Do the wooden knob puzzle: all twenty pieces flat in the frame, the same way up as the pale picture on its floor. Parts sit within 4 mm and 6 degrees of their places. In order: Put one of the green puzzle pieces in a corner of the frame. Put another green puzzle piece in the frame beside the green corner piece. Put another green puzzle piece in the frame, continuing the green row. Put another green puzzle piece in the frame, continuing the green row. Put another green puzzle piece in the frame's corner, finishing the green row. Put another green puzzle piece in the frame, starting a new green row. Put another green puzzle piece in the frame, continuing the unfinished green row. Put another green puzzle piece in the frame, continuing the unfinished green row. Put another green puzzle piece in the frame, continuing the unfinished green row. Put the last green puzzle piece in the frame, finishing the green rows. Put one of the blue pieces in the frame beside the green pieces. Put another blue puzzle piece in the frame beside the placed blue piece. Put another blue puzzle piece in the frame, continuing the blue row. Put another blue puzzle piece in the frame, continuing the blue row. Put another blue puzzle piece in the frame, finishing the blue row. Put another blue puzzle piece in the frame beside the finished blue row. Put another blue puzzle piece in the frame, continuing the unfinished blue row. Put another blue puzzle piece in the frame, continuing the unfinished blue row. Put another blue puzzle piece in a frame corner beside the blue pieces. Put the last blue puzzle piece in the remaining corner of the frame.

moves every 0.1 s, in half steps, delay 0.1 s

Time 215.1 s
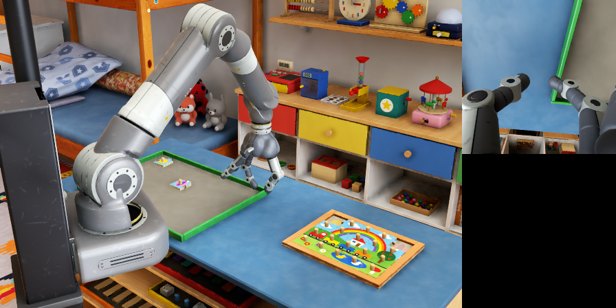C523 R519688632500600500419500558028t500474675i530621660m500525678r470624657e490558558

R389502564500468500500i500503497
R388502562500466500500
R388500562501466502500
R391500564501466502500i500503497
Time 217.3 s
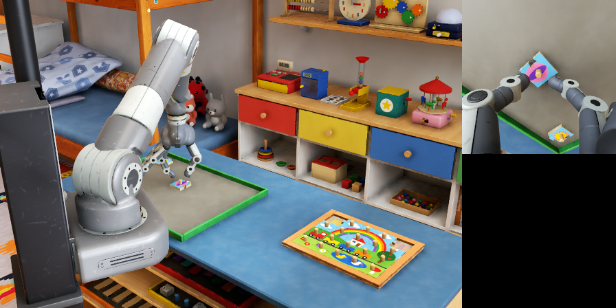C523 R456695670500600500400500496028t500474675i530624657m500525678r470624657e468571585

R501518498
R499524498m500495500
R499524498t500504500m500495500
R501518496t500504500m500495500
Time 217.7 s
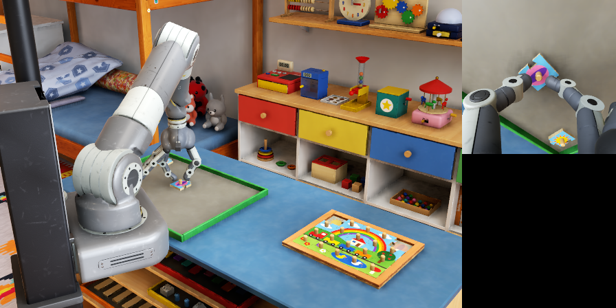C523 R456699671500600500400500496019t500477675i530624657m500519678r470624657e469573586

R501512498t500504500m500495500
R501506498t500504500m500495500
Rt500504501m500495500
Rt500501501m500499500
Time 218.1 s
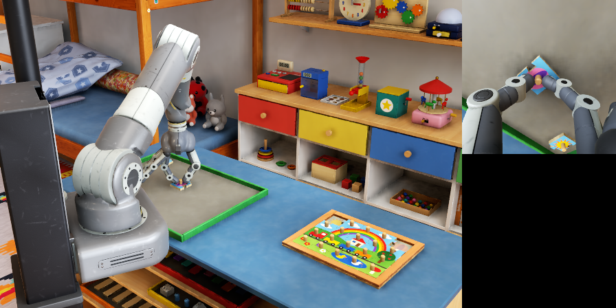C523 R456701670500600500400500496009t500481675i530624657m500514678r470624657e469574587

Rt500503499i500499501m500494497r500499501
Rt500507497i500493506m500487494r500494505
Rt500510495m500482492r500493506
R499496498i500492506r500492506
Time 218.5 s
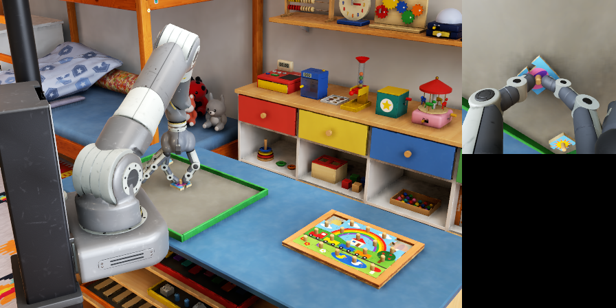C523 R456701670500600500400500496007t500483676i530621660m500513678r470621660e469574587

R499486498t500510496i500492506m500482493r500492506
R501474498i500492506m500483493r500492506
R501468498i500492505r500492505
R501470498i500492505r500492505
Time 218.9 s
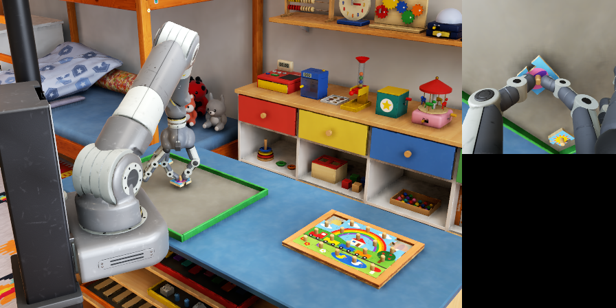C523 R456697670500600500400500496006t500483675i530611668m500512678r470611667e469572586

R501476498i500492505r500492505
R501486498i500492505r500492505
Ri500493504r500492504
hold
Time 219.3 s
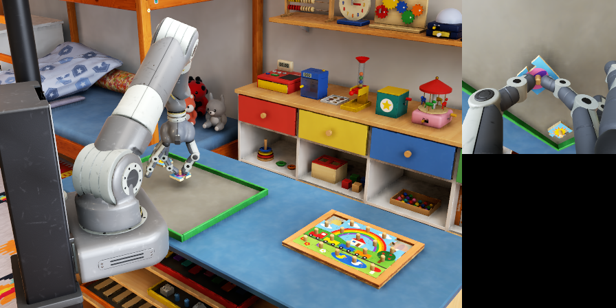C523 R456692670500600500400500496006t500483675i530601674m500512678r470602673e468570584

Rr500495502
R503500495
R508494492500504500500
R517488487500510500500
R538486478500520500500
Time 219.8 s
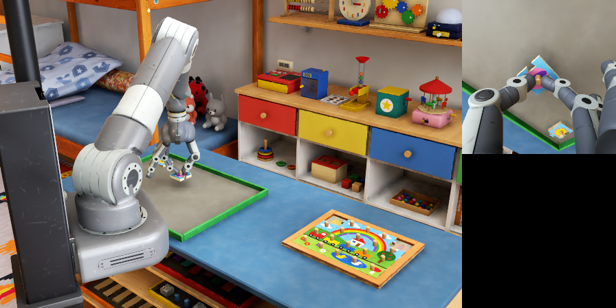C523 R457692670500600500400500497006t500483675i530598675m500512678r470596676e468569584

R557486466500532500500
R578490451500544500500
R594492440500552500500
R608498432498558501500
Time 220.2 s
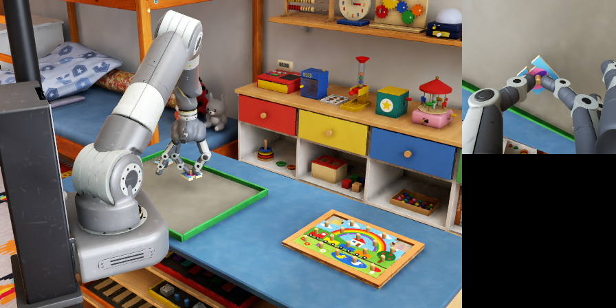C523 R468689663500600500402500520006t500483675i530598675m500512678r470596676e472564577

R616500430499562502500
R618502430500564500500
R618500428500566500500
R615500427500564500500
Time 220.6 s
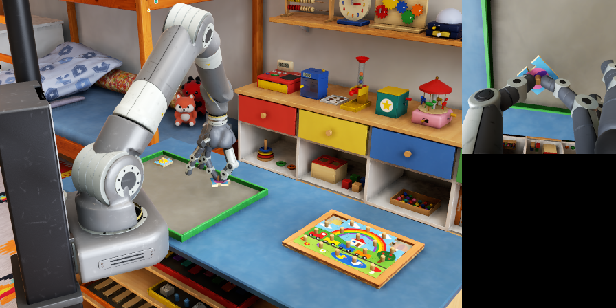C523 R490688650500600500418500558006t500483675i530598675m500512678r470596676e479558568

R618502428498564501500e519500487
R618502428498564501500
R616502430499564498500
R618502428499564498500
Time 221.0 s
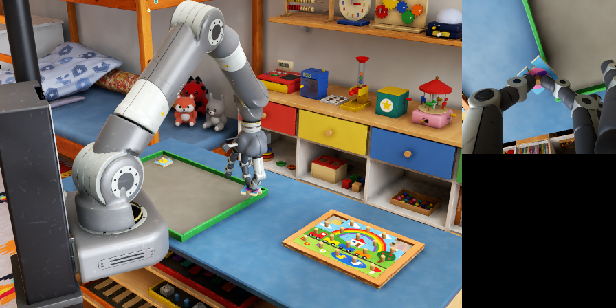C523 R518688632499600500462500592006t500483675i530598675m500512678r470596676e485556561

R616502429500564500500
R616502429500564500500
R618502428500564500500
R618502428499564498500
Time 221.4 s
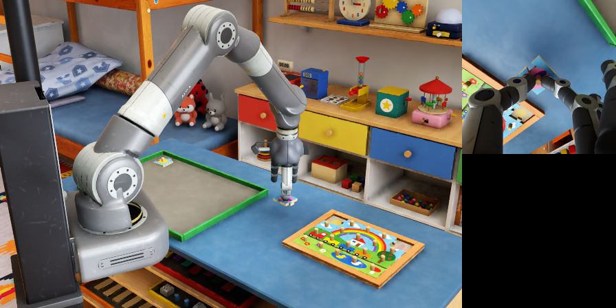C523 R543688616500600500511500599006t500483675i530598675m500512678r470596676e492558555

R616502429499564498500
R616502430500564500500
R618502428500564500500
R618504428501564498500
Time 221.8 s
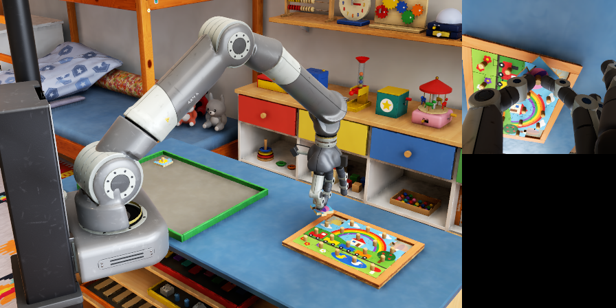C523 R569688600500600499557501582006t500483675i530598675m500512678r470596676e502565552

R616502430501564498500
R612502431499562498500
R608504432499560498500
R596508442502554499500
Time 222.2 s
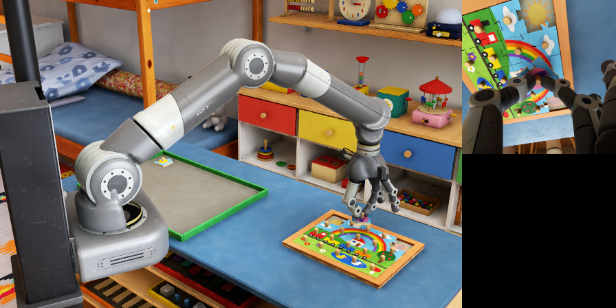C523 R594688585500600499589501545006t500483675i530598675m500512678r470596676e512577549

R584510449502546499500
R566518460499534498500
R550524470499526498500
R530524482499516498500
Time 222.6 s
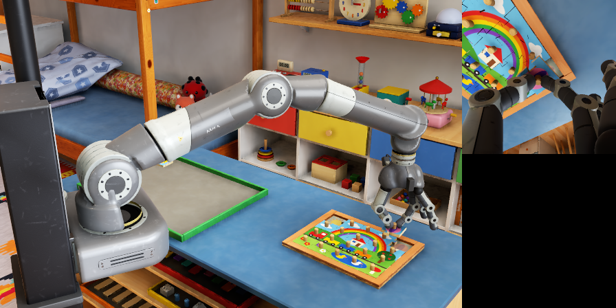C523 R612690573499600500599501511006t500483675i530598675m500512678r470596676e522594545

R516522490501506498500
hold
R502504499
R502502499500500500500
